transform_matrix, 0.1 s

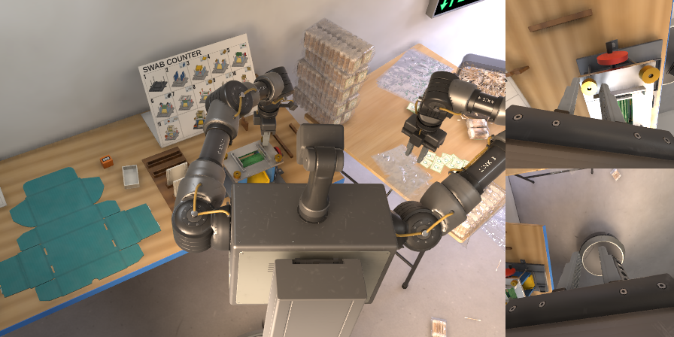R 410 -371 311, 0 0 -100, -70 -71 0, 29. L 639 47 132, 0 0 -100, -100 -3 0, 32. Base. Camera -680 213 1557, 64 -6 -77, -4 -100 5
right matrix: 0.710 -0.705 0.001 0.410 -0.705 -0.710 -0.004 -0.371 0.004 0.002 -1.000 0.311; gripper: 0.029
left matrix: 0.030 -1.000 0.001 0.639 -1.000 -0.030 0.004 0.047 -0.004 -0.001 -1.000 0.132; gripper: 0.032
base: 0.000 0.000 0.000

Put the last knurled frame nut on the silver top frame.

right matrix: 0.710 -0.705 0.002 0.410 -0.704 -0.710 -0.005 -0.370 0.004 0.002 -1.000 0.312
left matrix: 0.441 -0.897 -0.001 0.639 -0.897 -0.441 0.004 0.048 -0.004 -0.001 -1.000 0.135; gripper: 0.037
